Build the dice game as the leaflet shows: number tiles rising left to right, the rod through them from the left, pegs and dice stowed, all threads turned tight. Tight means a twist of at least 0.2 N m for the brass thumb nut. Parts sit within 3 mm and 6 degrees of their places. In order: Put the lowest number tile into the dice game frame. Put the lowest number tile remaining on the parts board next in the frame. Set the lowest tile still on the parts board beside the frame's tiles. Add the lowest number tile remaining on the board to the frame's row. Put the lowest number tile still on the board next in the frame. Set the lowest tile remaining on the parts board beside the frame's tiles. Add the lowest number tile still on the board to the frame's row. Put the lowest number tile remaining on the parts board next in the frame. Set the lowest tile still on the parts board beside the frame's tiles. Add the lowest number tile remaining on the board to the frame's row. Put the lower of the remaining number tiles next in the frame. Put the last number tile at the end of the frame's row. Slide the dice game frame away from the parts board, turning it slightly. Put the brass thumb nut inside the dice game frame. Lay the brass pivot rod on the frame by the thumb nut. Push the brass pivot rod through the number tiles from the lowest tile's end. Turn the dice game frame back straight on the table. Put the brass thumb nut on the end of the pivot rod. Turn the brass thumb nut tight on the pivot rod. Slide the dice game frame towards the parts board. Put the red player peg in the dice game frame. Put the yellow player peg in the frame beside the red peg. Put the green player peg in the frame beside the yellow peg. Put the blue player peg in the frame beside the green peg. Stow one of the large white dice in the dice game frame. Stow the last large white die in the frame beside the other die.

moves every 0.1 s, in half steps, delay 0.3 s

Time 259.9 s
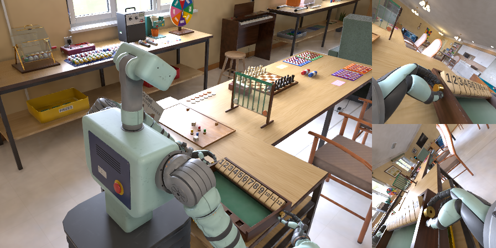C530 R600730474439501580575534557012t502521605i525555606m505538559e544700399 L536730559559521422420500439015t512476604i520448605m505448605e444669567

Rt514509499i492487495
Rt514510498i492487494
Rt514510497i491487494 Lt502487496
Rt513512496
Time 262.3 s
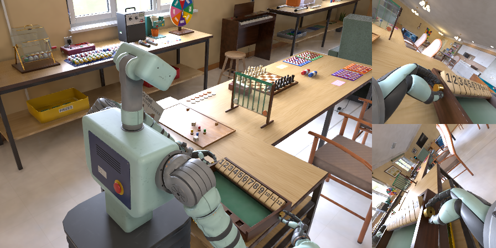C530 R600730475439501580575534557003t502528605i525549606m505538559e544700399 L536730559559521422420500439015t512475604i521448605m505448605e444669567

Rt513515495 Li498507498m500506498
Rt513516494
Ri495483493
hold
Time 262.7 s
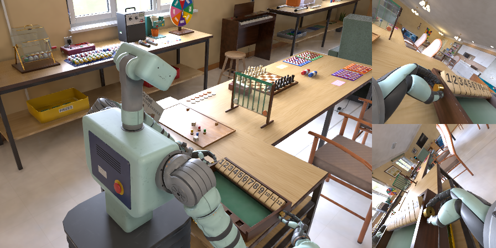C530 R600730475439501580575534557006t505525604i523551606m505538559e544700399 L536730559559521422420500439015t513475604i521448605m505448605e444669567

Rt505499500i494501499
Rt503496499i497503499
Rt502496499i499504499
Rt497497500i503502500
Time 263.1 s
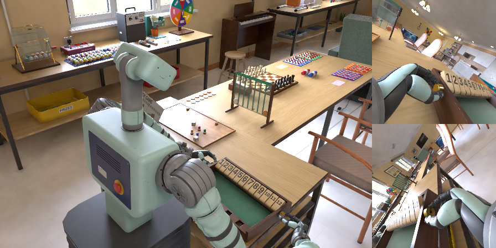C530 R600730475440501580575534557011t511523605i515554606m505538559e544700399 L536730559559521422420500439015t513475604i520448605m505448605e444669567

Rt491500500i509500500
Rt486504500i513496500
Rt487507500i512493500
Rt494508500i506492500
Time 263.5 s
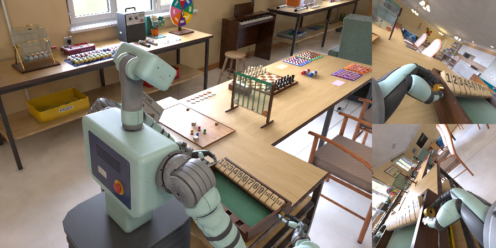C530 R600730474439501580575534557016t513519604i513558606m505538559e544700399 L536730559559521422420500439015t513475604i520448605m505448605e444669567

Rt504512500i498488498
Rt511515498i491484495
Rt512515497i490483494
Rt514510498i492487495
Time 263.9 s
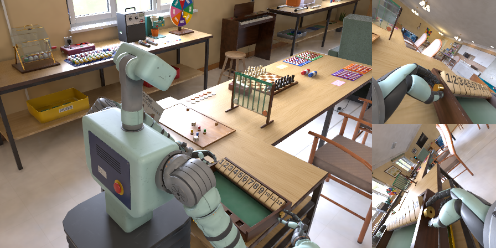C530 R600730474439501580575534557008t499524604i528552606m505538559e544700399 L536730559559521422420500439015t513475604i520448605m505448605e444669567

hold
Rt514511497i493486494
Rt514513496i493485493
Rt513514495
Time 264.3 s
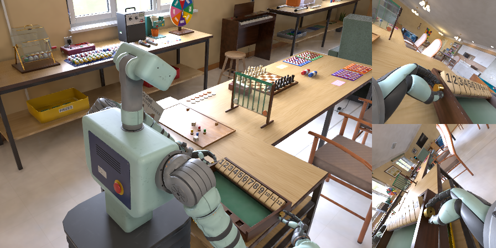C530 R600730474439501580575534557003t502528604i524550606m505538559e544700399 L536730559559521422420500439015t513476604i520448605m505448605e444669566

Rt512516494i494484493
Rt512517494i495483493
hold
hold
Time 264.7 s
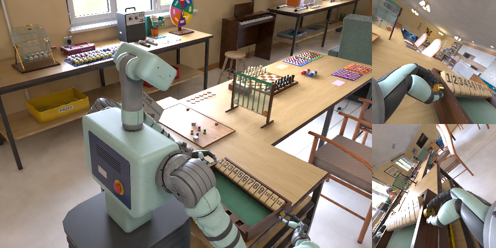C530 R600730475439501580575534557008t506524605i521552606m505538559e544700399 L536730559559521422420500439015t513476604i520448605m505448605e444669567

Rt502498499i497502499
Rt501495499i497504499
Rt499496500i500504500
Rt493498500i506501500
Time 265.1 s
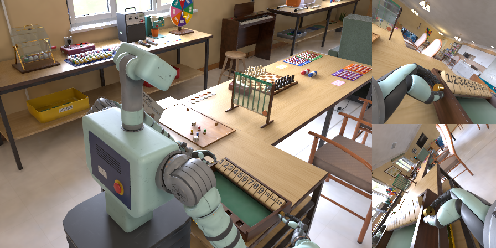C530 R600730475439501580575534557011t513523605i515554606m505538559e544700399 L536730559559521422420500439015t513476604i520448605m505448605e444669567

Rt488502500i512497500
Rt486506500i513494500
Rt490508500i508493500
Rt500511500i501490499
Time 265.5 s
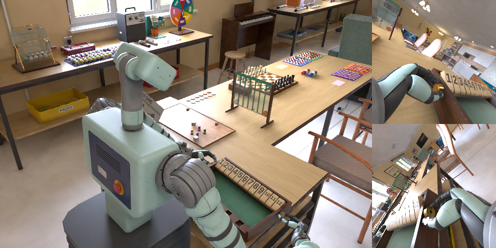C530 R600730474439501580575534557017t512518604i515558606m505538559e544700399 L536730559559521422420500439015t513476604i520448605m505448605e444669567

Rt509514498i493486496
Rt513516497i490483494
Rt514510499i492486495
Rt514510498i494487495
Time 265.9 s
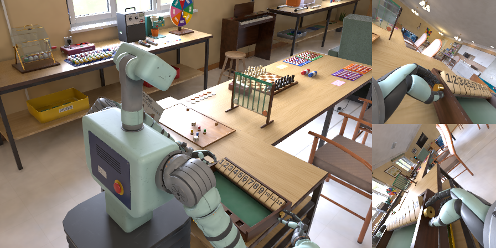C530 R600730474439501580575534557005t499526605i527551606m505538559e544700399 L536730559559521422420500439015t513476604i520448605m505448605e444669567

Rt514511497
Rt513512496i493485493
Rt513514495
hold
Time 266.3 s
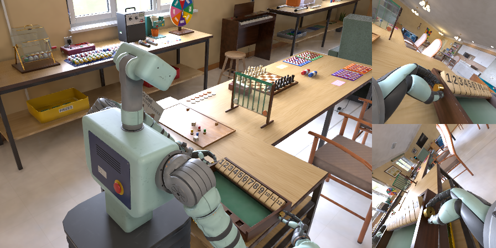C530 R600730474439501580575534557005t503527605i524550606m505538559e544700399 L536730559559521422420500439015t513476604i520448605m505448605e444669567

Rt512517494i496483493 Lt499487496
hold
hold
Rt503499499i496501499
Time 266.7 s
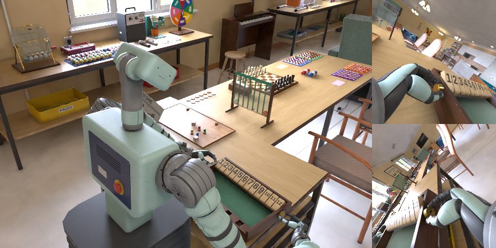C530 R600730475439501580575534557009t507524605i519553606m505538559e544700399 L536730559559521422420500439015t513476604i520448605m505448605e444669567

Rt502496499i497504499
Rt501495500
Rt497497500i504502500
Rt490501500i510499500
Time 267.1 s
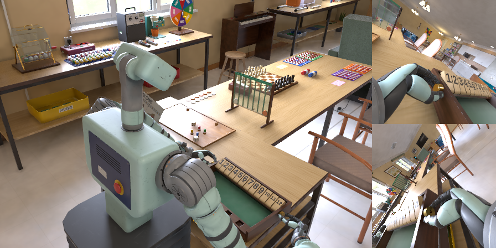C530 R600730475439501580575534557012t512522605i515555606m505538559e544700399 L536730559559521422420500439015t513476604i520448605m505448605e444669567

Rt486505500i513495500
Rt487507500i511493500
Rt496509500i504492500
Rt506513499i496488498
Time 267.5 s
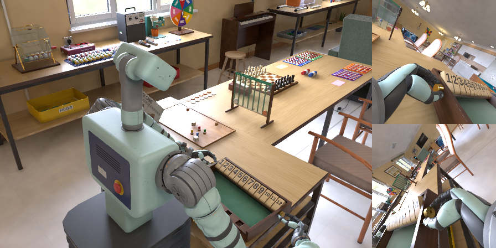C530 R600730474439501580575534557017t509519604i517558606m505538559e544700399 L536730559559521422420500439015t512476604i520448605m505448605e444669567

Rt513516498i491484495
Rt515510499
hold
Rt514510497i493486494
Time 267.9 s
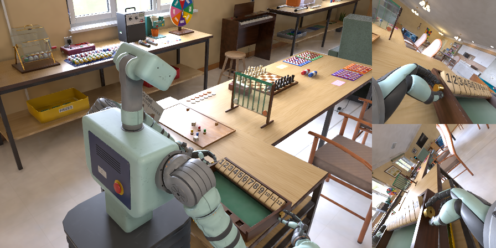C530 R600730474439501580575534557003t500528605i527549606m505538559e544700399 L536730559559521422420500439015t512476604i520448605m505448605e444669566

Rt513512496
Rt513513495i492485493
Rt513514495
Rt512515494i493484493
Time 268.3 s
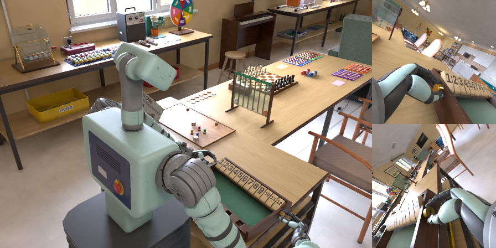C530 R600730474439501580575534557005t504527605i525550606m505538559e544700399 L536730559559521422420500439015t512476604i520448605m505448605e444669567

Rt511517494
hold
Rt503500500i497500500
Rt501497500i498503500
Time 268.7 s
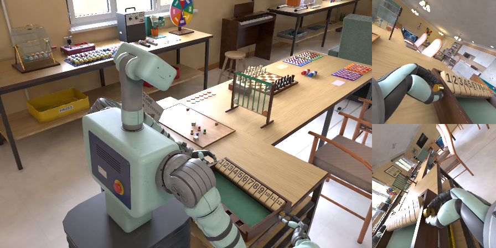C530 R600730475439501580575534557010t509523605i518553606m505538559e544700399 L536730559559521422420500439015t512476604i520448605m505448605e444669567

Rt501496499i499504499
Rt498497499i502503499
Rt492499500i507500500
Rt487503500i513497500
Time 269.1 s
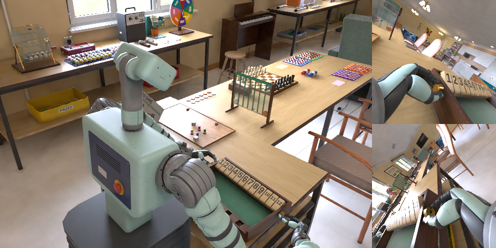C530 R600730475439501580575534557013t513521605i513556607m505538559e544700399 L536730559559521422420500439015t512476604i520448605m505448605e444669567

Rt486507500i513493500
Rt492508500i507492500
Rt502511500i499489499
Rt510515499i492485496
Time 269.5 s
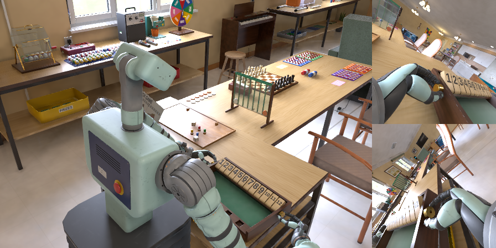C530 R600730474439501580575534557016t506519604i520557606m505538559e544700399 L536730559559521422420500439015t512476604i520448605m505448605e444669567

Rt513516497i490483493 Lt501487496
Rt514510499i492487495
Rt514510498
Rt514511497i494486494
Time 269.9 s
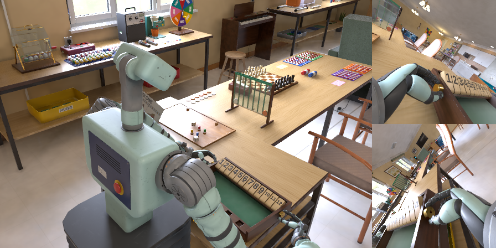C530 R600730475439501580575534557003t501528605i526549606m505538559e544700399 L536730559559521422420500439015t512476604i520448605m505448605e444669567

Rt513513496i493485493
Rt513514495
Rt513515494
Rt512517494i496483493
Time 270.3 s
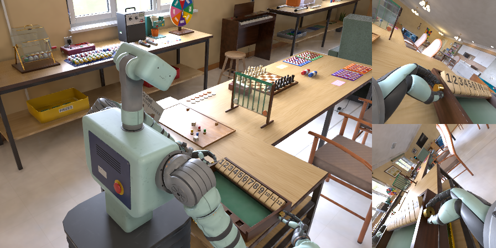C530 R600730475439501580575534557005t504526605i524551607m505538559e544700399 L536730559559521422420500439015t513476604i520448605m505448605e444669567

hold
hold
Rt503498499i497501499
Rt502495499i498504499
